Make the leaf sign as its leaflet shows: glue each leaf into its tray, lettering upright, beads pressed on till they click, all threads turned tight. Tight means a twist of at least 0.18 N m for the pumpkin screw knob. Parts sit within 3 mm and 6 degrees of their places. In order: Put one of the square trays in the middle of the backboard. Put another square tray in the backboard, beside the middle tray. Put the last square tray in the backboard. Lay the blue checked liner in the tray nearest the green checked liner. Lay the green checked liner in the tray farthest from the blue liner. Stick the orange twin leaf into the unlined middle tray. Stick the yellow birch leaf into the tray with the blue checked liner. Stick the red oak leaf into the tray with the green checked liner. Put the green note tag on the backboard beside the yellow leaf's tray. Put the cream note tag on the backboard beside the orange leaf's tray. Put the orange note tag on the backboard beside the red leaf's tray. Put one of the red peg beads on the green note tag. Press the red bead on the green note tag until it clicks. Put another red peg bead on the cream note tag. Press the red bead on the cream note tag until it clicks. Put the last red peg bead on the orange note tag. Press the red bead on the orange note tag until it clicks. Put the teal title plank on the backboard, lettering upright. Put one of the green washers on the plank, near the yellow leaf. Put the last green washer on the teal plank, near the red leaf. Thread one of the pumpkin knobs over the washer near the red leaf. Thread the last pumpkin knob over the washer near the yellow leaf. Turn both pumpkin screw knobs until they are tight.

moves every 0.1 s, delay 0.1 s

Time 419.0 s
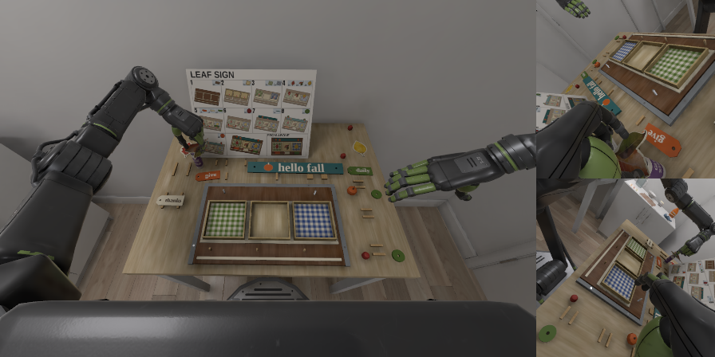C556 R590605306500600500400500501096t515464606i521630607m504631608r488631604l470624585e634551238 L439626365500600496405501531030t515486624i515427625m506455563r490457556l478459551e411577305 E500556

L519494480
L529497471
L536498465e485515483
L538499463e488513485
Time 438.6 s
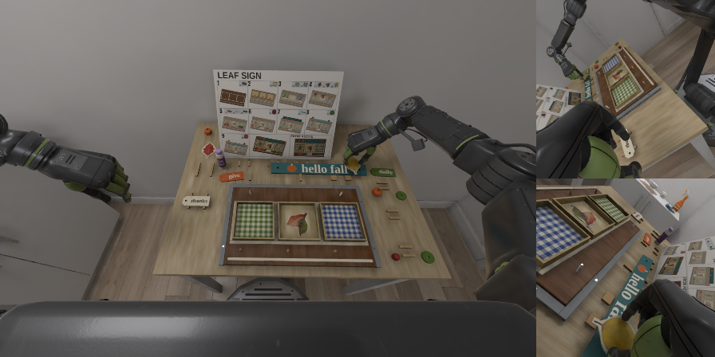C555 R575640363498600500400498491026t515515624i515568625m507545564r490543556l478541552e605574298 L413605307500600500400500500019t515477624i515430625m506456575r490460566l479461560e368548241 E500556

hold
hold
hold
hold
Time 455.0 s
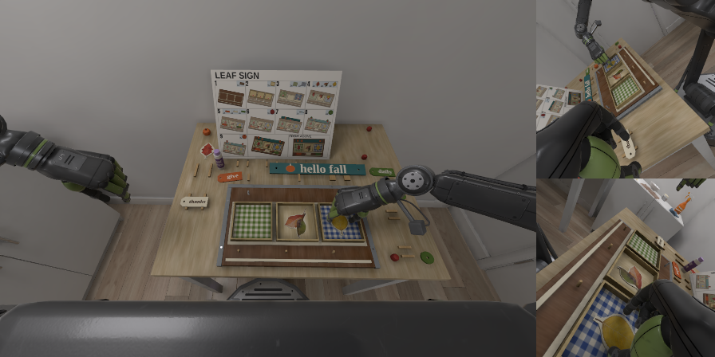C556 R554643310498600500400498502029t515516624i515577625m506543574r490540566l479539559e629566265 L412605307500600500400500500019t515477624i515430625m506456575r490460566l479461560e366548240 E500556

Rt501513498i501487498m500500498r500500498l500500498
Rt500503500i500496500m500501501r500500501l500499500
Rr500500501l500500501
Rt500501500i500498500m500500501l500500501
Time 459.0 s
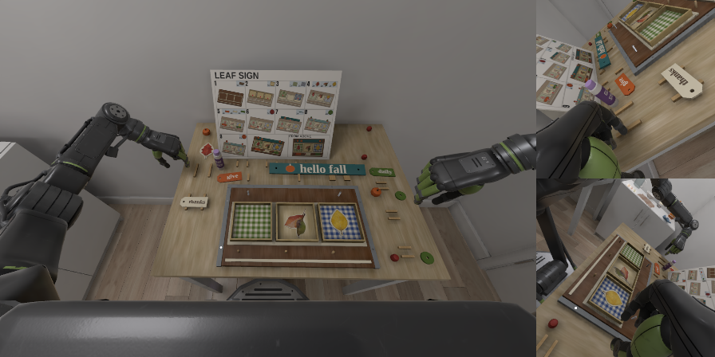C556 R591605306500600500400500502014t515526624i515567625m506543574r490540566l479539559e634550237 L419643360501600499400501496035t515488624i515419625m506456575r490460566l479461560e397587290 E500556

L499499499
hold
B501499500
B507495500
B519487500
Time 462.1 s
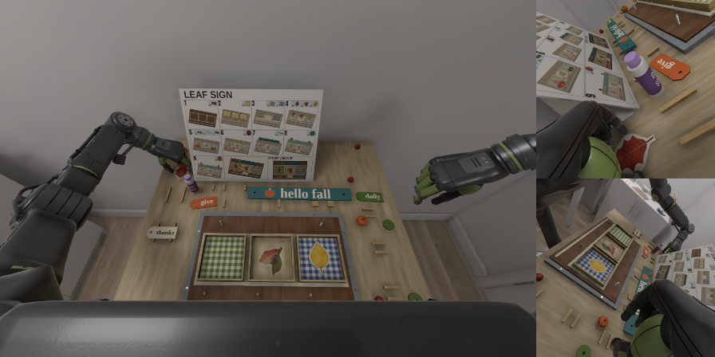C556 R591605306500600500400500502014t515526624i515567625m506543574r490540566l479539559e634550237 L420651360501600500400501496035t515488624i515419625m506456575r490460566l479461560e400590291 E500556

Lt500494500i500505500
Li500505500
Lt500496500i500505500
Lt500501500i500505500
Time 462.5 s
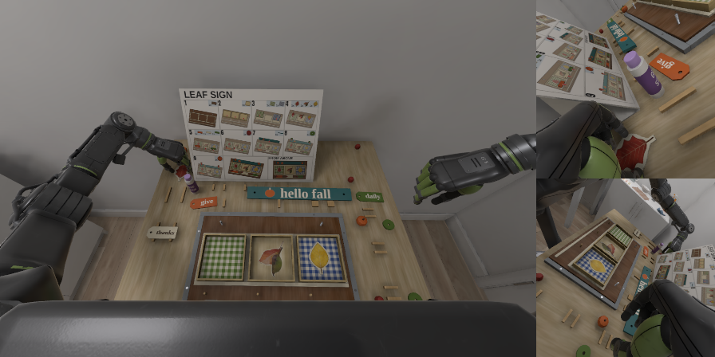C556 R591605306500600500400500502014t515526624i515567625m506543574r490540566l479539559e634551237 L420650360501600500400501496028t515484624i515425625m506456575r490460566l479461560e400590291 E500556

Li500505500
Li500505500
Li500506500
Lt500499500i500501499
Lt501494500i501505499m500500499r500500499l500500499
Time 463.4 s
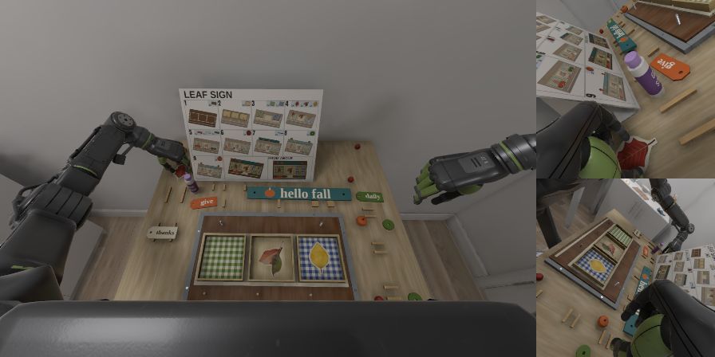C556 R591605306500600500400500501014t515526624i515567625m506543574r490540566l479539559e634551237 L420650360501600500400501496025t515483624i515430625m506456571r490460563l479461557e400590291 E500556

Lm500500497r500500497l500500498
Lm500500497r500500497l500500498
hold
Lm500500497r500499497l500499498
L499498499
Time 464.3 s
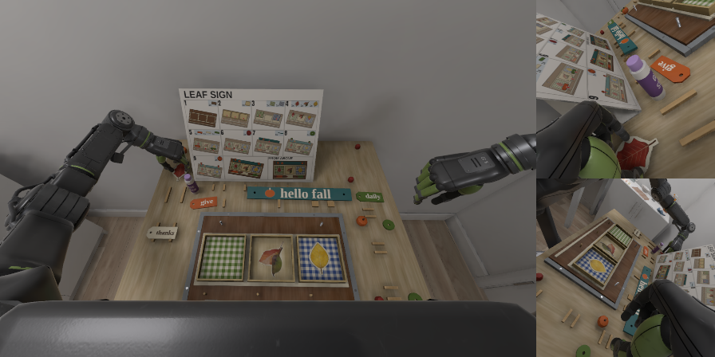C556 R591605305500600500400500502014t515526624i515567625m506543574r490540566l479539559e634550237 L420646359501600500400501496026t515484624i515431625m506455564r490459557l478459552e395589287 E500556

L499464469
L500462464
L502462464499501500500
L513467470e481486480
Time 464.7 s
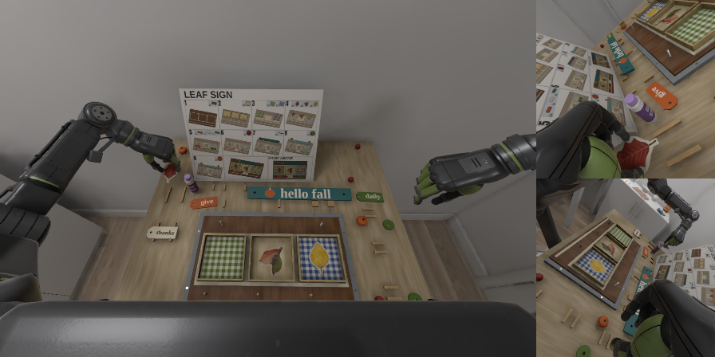C556 R591605306500600500400500502014t515526624i515567625m506543574r490540566l479539559e634550237 L420631346500600500400500497026t515484624i515431625m506455564r490458557l478459552e383585274 E500556

L530478479500501500500
L537488489500501500500
L534495497499501500500
L524500502
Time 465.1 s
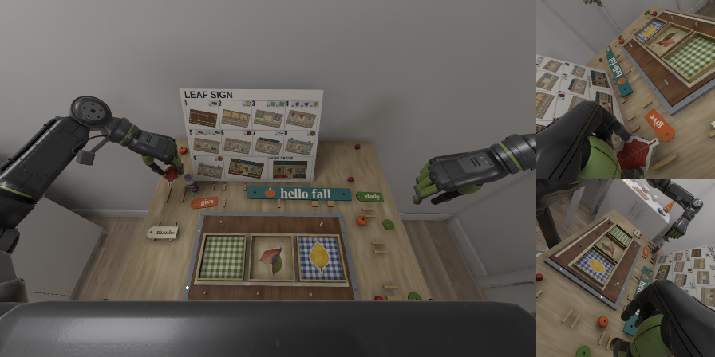C556 R591605306500600500400500502014t515526624i515567625m506543574r490540566l479539559e634551238 L432623338499600500400499499026t515484624i515431625m506455564r490458557l478459552e382585274 E500556

L510506503
L501508502
hold
hold
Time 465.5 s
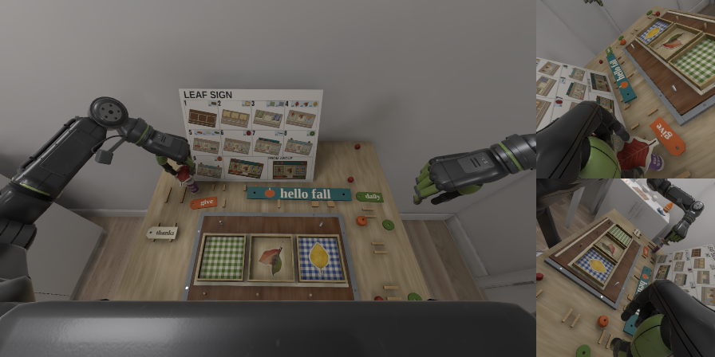C556 R591605306500600500400500502014t515526624i515567625m506543574r490540566l479539559e634551237 L437625339500600499400500499026t515484624i515431625m506455564r490458557l478459552e384586275 E500556

hold
L501502501497500501500
L501504502494500501500
L500505502496500501500
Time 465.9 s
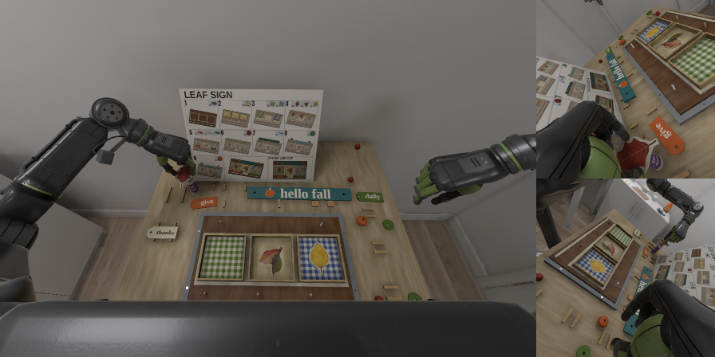C556 R591605306500600500400500502014t515526624i515567625m506543574r490540566l479539559e634551238 L437626340499600495400499499026t515484624i515431625m506455564r490458557l478459552e386587278 E500556

L499505500
hold
hold
L498497499
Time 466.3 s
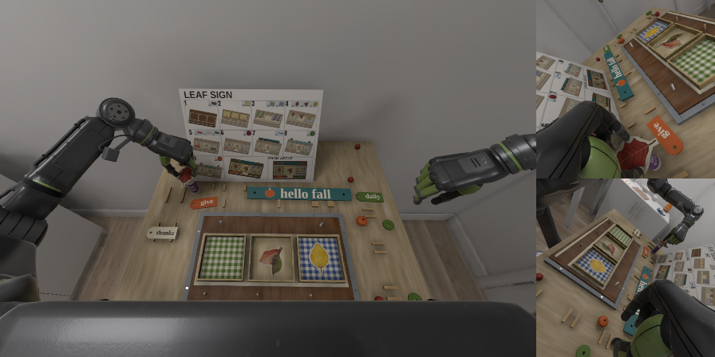C556 R591605306500600500400500502014t515526624i515567625m506543574r490540566l479539559e634551237 L437627340498600494400498499026t515484624i515431625m506455564r490458557l478459552e386587278 E500556

L497495499
L493496500
L490499499
L493501499
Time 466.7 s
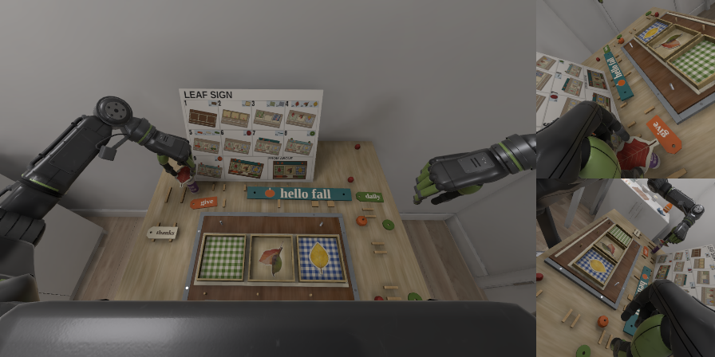C556 R591605306500600500400500502014t515526624i515567625m506543574r490540566l479539559e634551237 L435626340498600494400498499026t515484624i515431625m506455564r490458557l478459552e385586277 E500556

L497503499
hold
hold
L503497499
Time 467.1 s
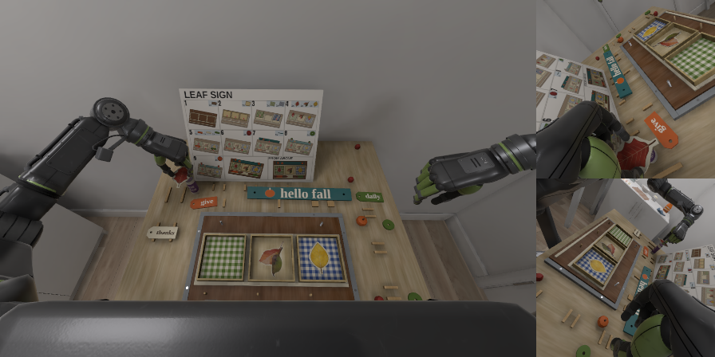C556 R591605306500600500400500502014t515526624i515567625m506543574r490540566l479539559e634551238 L434627340498600494400498499026t515484624i515431625m506455564r490458557l478459552e385587277 E500556

L507495499
L513495499
L516498499
L512502499
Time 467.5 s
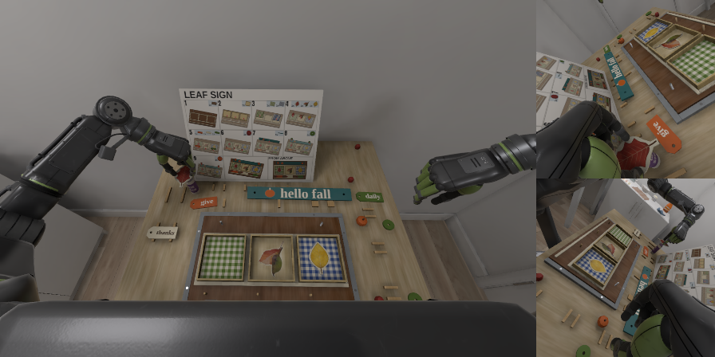C556 R591605306500600500400500502014t515526624i515567625m506543574r490540566l479539559e634551237 L438626340498600494400498499026t515484624i515431625m506455564r490458557l478459552e387587279 E500556

L505505499
hold
hold
hold
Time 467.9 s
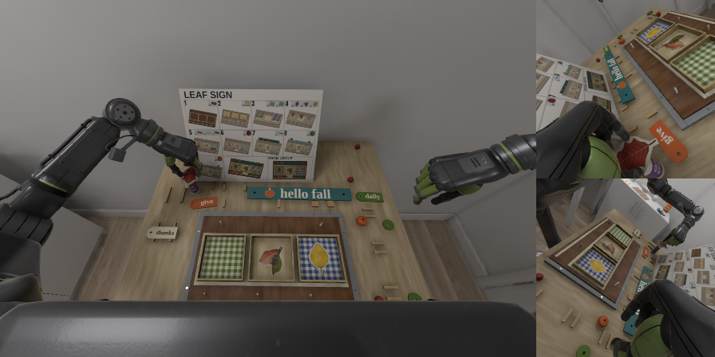C556 R591605306500600500400500501014t515526624i515567625m506543574r490540566l479539559e634551237 L440627340498600494400498499026t515484624i515431625m506455564r490458557l478459552e388588279 E500556

hold
L499495499
L500490497
L506489487
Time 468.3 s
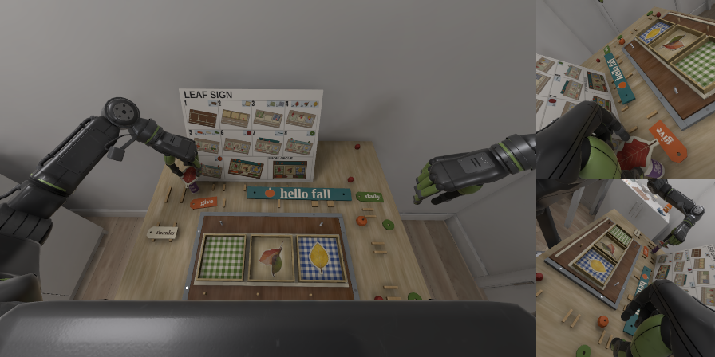C556 R591605306500600500400500502014t515526624i515567625m506543574r490540566l479539559e634551237 L441626340498600494400498499026t515484624i515431625m506455564r490458557l478459552e387587279 E500556

L513492474
L519496462
L523498454
L524499451
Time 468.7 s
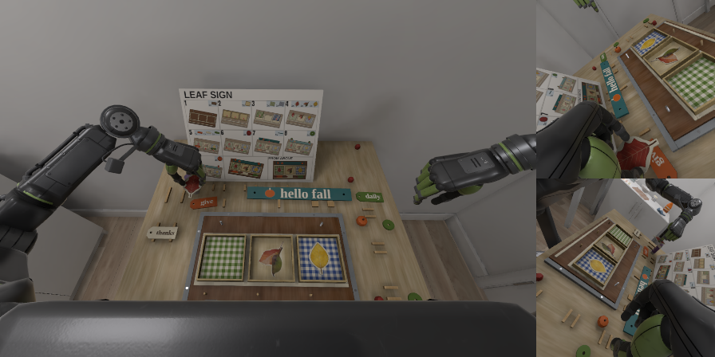C556 R591605306500600500400500502014t515526624i515567625m506543574r490540566l479539559e634551237 L449624325498600494400498499026t515484624i515431625m506455564r490458557l478459552e382587271 E500556

L525500451
L525500451499500499500e491497484
L525500451
L525500451
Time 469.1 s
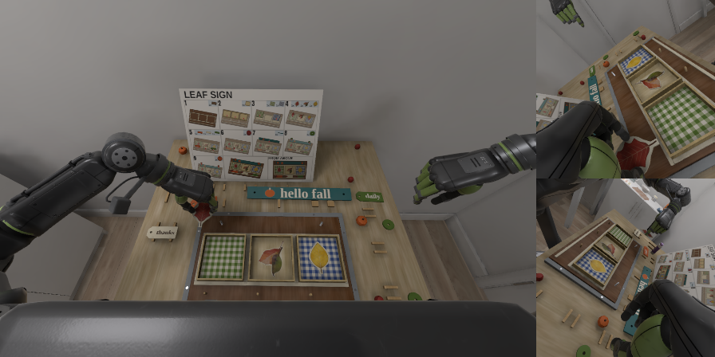C556 R591605306500600500400500502014t515526624i515567625m506543574r490540566l479539559e634551238 L460624303498600494400498499026t515484624i515431625m506455564r490458557l478459552e379587264 E500556

L524503453
L520514461
L514524471
L508529483
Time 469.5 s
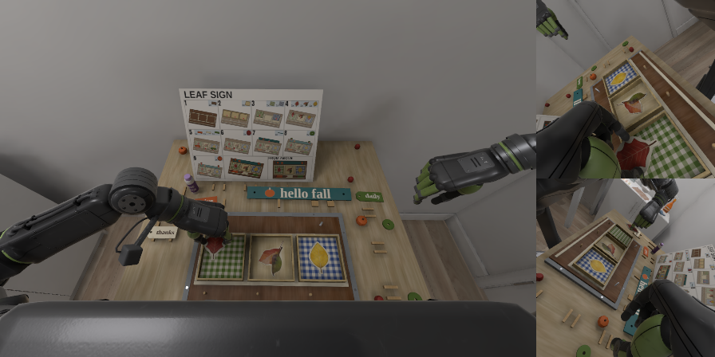C556 R591605306500600500400500502014t515526624i515567625m506543574r490540566l479539559e634551238 L469630286498600494400498499026t515484624i515431625m506455564r490458557l478459552e379591260 E500556

L502529494
L499526499
L499520500
L499511499
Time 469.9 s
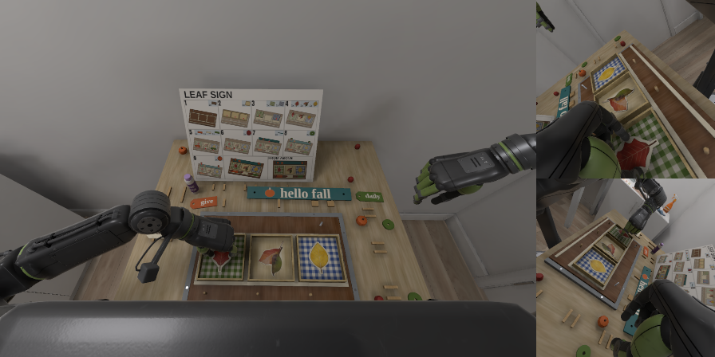C556 R591605306500600500400500501014t515526624i515567625m506543574r490540566l479539559e634551238 L470641285498600493400498499026t515484624i515431625m506455564r490458557l478459552e380594256 E500556

L499503500
hold
hold
L500502500497500500500
L500504501494501500500
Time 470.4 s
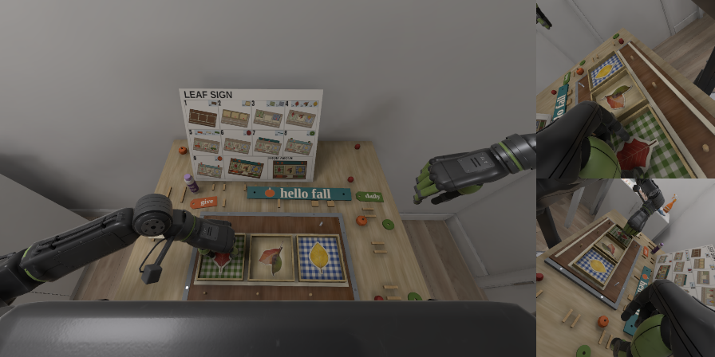C556 R591605306500600500400500502014t515526624i515567625m506543574r490540566l479539559e634551238 L470643285498600493400498499026t515484624i515431625m506455564r490458557l478459552e381595256 E500556

L499504501
L499503500499500500500
hold
hold
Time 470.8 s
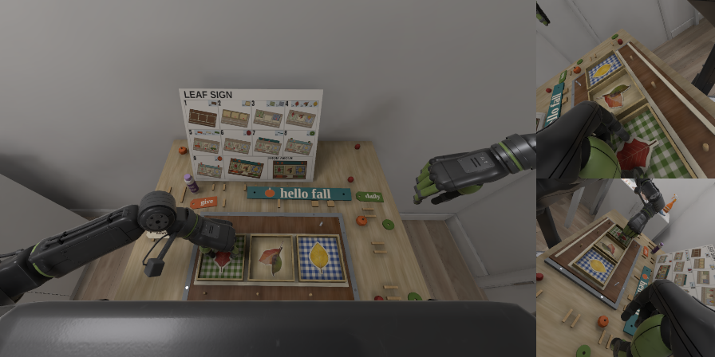C556 R591605306500600500400500502014t515526624i515567625m506543574r490540566l479539559e634551238 L470644285498599488400498500026t515484624i515431625m506455564r490458557l478459552e382596257 E500556

hold
L500500500t500493500i501506499r500499500
Lt500496500i500501500m500501504r500500503l501501502
Lt500499500i500494500m500500506r500501504l501502506
Lt500501500i500492500m500501509r500502508l500501504
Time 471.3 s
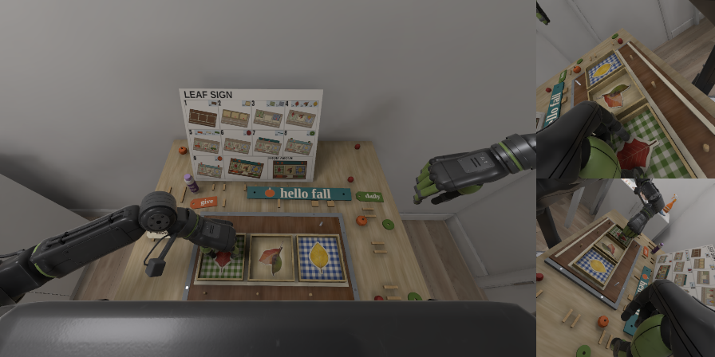C556 R591605306500600500400500502014t515526624i515567625m506543574r490540566l479539559e634551238 L470645285498599488400498500026t515483624i515430625m506456566r490458559l479460553e382596257 E500556

Lt500501500i500492500
Li500497500l500500502
hold
hold
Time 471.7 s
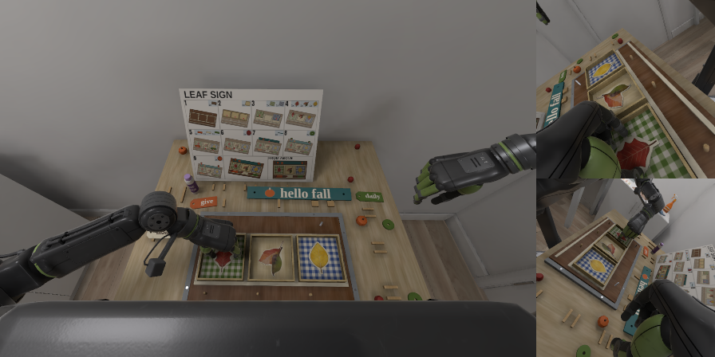C556 R591605306500600500400500502014t515526624i515567625m506543574r490540566l479539559e634551238 L470645285498599488400498500029t515484624i515422625m506456574r490460566l478461558e382596257 E500556

L499498499l501500501
L499495499
L499494500l500500501
hold
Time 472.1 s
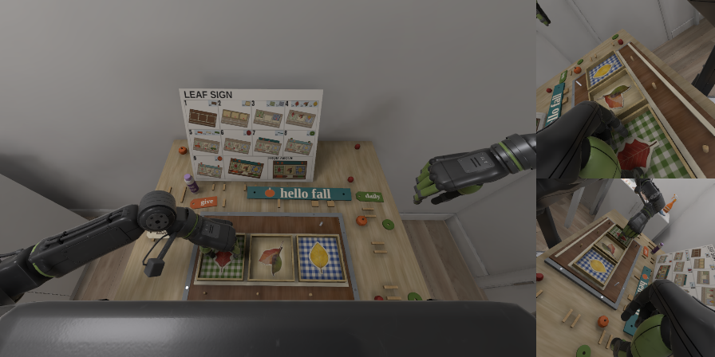C556 R591605306500600500400500502014t515526624i515567625m506543574r490540566l479539559e634551238 L470643285498599488400498500030t515484624i515423625m506456574r490460566l479461559e381596257 E500556

hold
hold
Lt500490500i500510500
Lt500492499i500507499r500500499l501500500
Lt500497500i500503500r501500500
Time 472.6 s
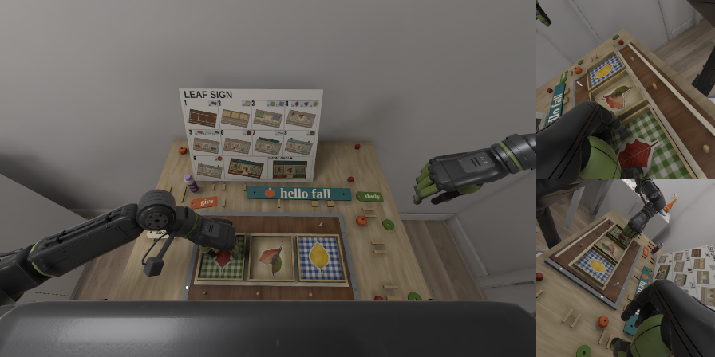C556 R591605306500600500400500502014t515526624i515567625m506543574r490540566l479539559e634551238 L470643285498599488400498500020t515477624i515429625m506456574r490460566l478461559e381596257 E500556

Lt500497500i500503500
hold
Lt500499500i500501500r499500500
Lt501488497i501512497m500500499r499500498l500500499
Lt500499500i499500500m500500501r499500500l500500501
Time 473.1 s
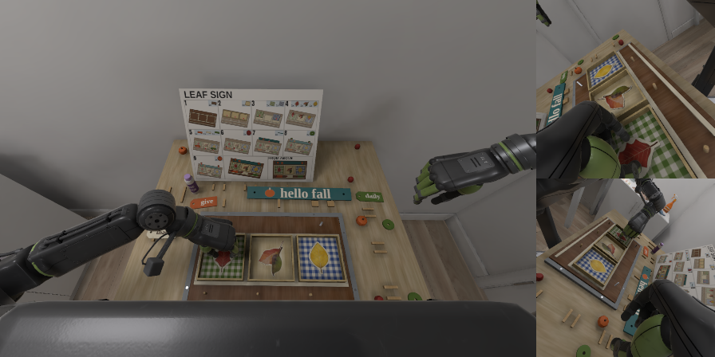C556 R591605306500600500400500502014t515526624i515567625m506543574r490540566l479539559e634551238 L470643285498599488400498500016t515475624i515432625m506456574r490460566l479461559e381596257 E500556

Lt501491498i501508498m500500499r500499499l500500499
Lt499504501i499496501m500500501r500500501l500500501
L499501499
L499503499r500500501
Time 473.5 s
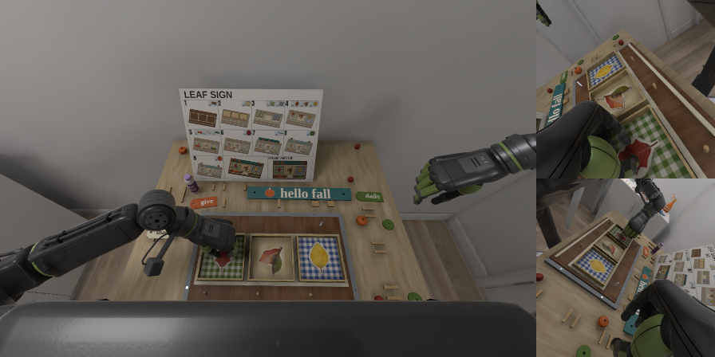C556 R591605306500600500400500502014t515526624i515567625m506543574r490540566l479539559e634551238 L470643285498599488400498500009t516470623i516436624m507456574r490460566l479461559e381596257 E500556

L499504500i500498501
L499503500
L499502499
L499502499
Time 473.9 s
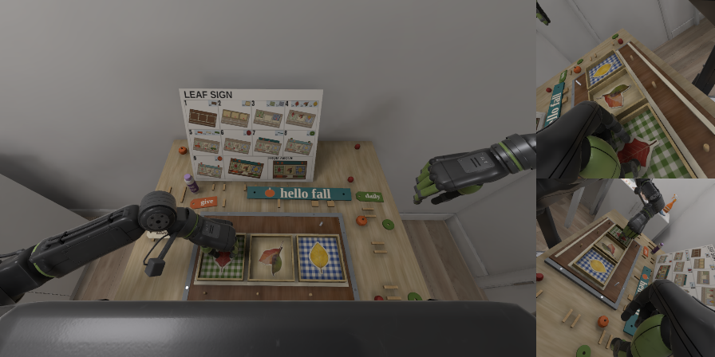C556 R591605306500600500400500502014t515526624i515567625m506543574r490540566l479539559e634551238 L470644285498599488400498500014t515473624i515434625m507456574r490460566l479461560e382596257 E500556

hold
L499502499499500500500t500501501
Li500498500
Li499498500
hold
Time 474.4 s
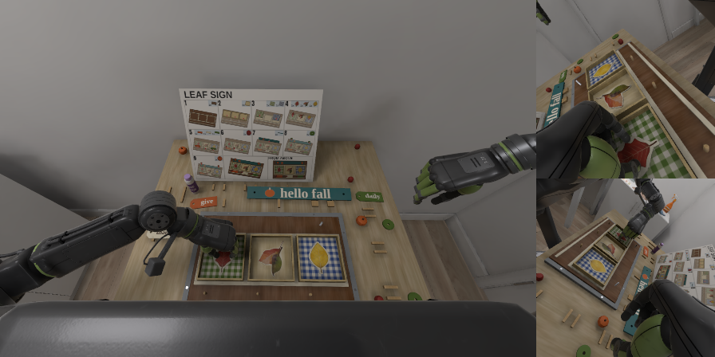C556 R591605306500600500400500502014t515526624i515567625m506543574r490540566l479539559e634551238 L470644285498599488400498500014t515474625i515433625m507456574r490460566l479461560e382596257 E500556

hold
R498504504500494500500t500495500i499505500 L499493499
R497509508500487500500 L496484500
R497512511499484500500i500504500 L484477506501500500500
R497513512499483500500 L470474512502500500500i500501500
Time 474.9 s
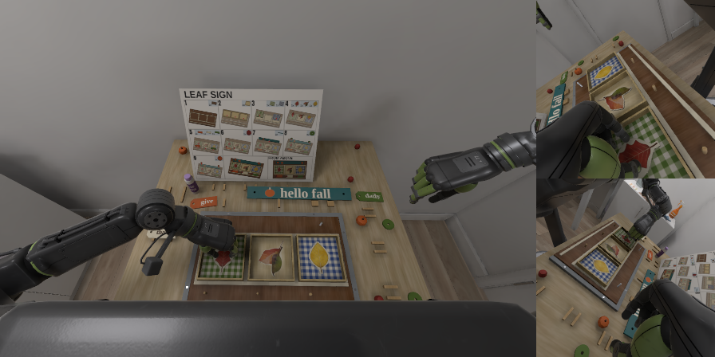C556 R591607308499600500401499489020t515522624i515571625m506543574r490540566l479539559e634553246 L469640285498599488400498500015t515474625i515432625m507456575r490460566l479461560e379592257 E500556

R496513511500482500500 L461474514502500499500t500499499
R496513510500482500500 L457474515502500499500
R496513510500483500500 L455474516502500500500
R497513510500483500500 L455475516502500500500
